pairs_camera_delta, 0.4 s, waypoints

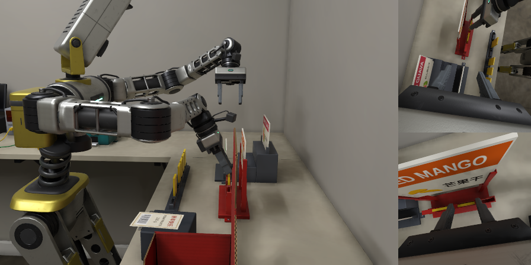R 85 103 1123, 48 86 17, -6 22 -97, 50. L 111 -114 1329, -3 97 -25, -100 -1 7, 60. Base. Camera 1331, 0 -97 -22

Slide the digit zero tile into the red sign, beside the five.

R: position x=-62 y=-36 z=+36 rotation rx=+0.9 ry=-12.0 rz=-4.0 | L: position x=+0 y=+0 z=+0 rotation rx=+0.1 ry=-0.1 rz=+0.0 | base forward=+0 left=+0 turn_left=+0.0
